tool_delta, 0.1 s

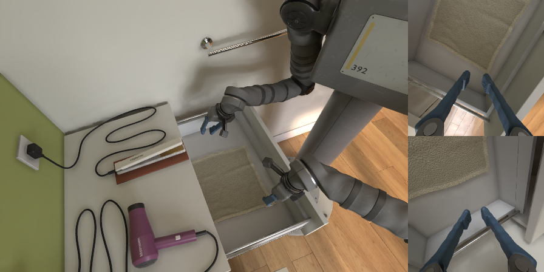R -40 804 562, -43 90 11, -89 -40 -20, 26. L 186 793 255, -18 98 6, 79 11 60, 30. Camera 1536, -6 83 55, 100 7 0

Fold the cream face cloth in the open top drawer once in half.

R544445503519506488500 L521487560501496523496
